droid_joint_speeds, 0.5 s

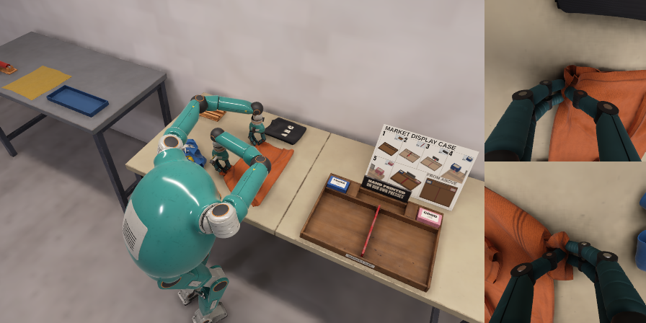R joints 119 0 -77 78 87 -90 -15, 332 214 828, 3 -4 -100, -47 88 -5, 0, tips 0 -8 143, 12 8 145, -12 8 145. L joints 106 67 -85 77 -81 76 -30, 608 292 821, 2 -4 -100, 46 -89 4, 0, tips 0 7 144, 12 -9 146, -12 -8 145. Torso joints 389. Base. Camera -271 -926 2176, 38 60 -71, 84 -55 -1

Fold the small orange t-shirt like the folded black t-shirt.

[0.14, -0.02, 0.07, -0.05, 0.11, -0.07, 0.00, 1.00, 0.000, 0.003, -0.001, 0.000, -0.002, 0.000, 0.000, -0.003, 0.000, 0.05, -0.01, 0.00, -0.02, 0.01, 0.07, 0.00, 1.00, 0.000, 0.000, 0.000, 0.000, 0.000, 0.000, 0.000, 0.001, 0.000, -0.001, 0.000, 0.000, 0.000]
